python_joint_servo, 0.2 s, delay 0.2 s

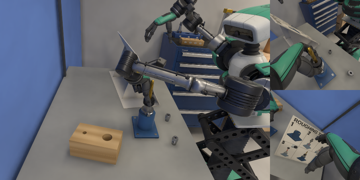R joints 129 36 -77 102 -93 92 -124, 494 -48 1150, 0 0 -100, 98 21 0, 96, tips 15 -12 123, 21 106 124, 4 106 125, -13 107 122, -28 104 102. L joints 121 47 -107 65 144 -101 -64, 511 253 994, -38 3 -93, 5 100 1, 39, tips 17 -18 125, 24 -71 125, 6 -73 125, -10 -43 56, -22 -42 51. Torso joints 178. Base. Camera 552 892 1392, 3 -87 -50, -99 -9 11
right.servo_j([2.251, 0.622, -1.338, 1.789, -1.625, 1.613, -2.163])
right.gripper.move(0.096)
right.move_thumb(0.015, -0.012, 0.123)
right.move_index(0.021, 0.106, 0.124)
right.move_middle(0.004, 0.106, 0.125)
right.move_ring(-0.013, 0.107, 0.122)
right.move_little(-0.028, 0.104, 0.102)
left.servo_j([2.105, 0.823, -1.867, 1.135, 2.514, -1.758, -1.114])
left.gripper.move(0.039)
left.move_thumb(0.017, -0.018, 0.125)
left.move_index(0.024, -0.071, 0.125)
left.move_middle(0.006, -0.073, 0.125)
left.move_ring(-0.010, -0.043, 0.056)
left.move_little(-0.022, -0.042, 0.051)
torso.move(0.178)
base.move(0.000, 0.000, 0.000)

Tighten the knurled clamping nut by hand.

right.servo_j([2.249, 0.624, -1.338, 1.791, -1.625, 1.612, -2.163])
left.servo_j([2.281, 1.158, -1.974, 1.564, 2.380, -1.242, -0.467])
left.gripper.move(0.046)
left.move_thumb(0.016, -0.014, 0.125)
left.move_index(0.024, -0.075, 0.125)
left.move_middle(0.006, -0.076, 0.125)
left.move_little(-0.021, -0.041, 0.052)
